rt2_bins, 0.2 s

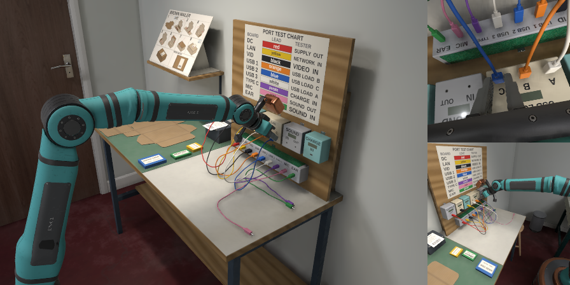R 948 -152 201, 75 -7 -66, 10 100 0, 20. Base. Camera -30 -951 781, 58 68 -44, 76 -65 -1

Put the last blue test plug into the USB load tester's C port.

0 128 128 128 129 128 128 184 128 128 128
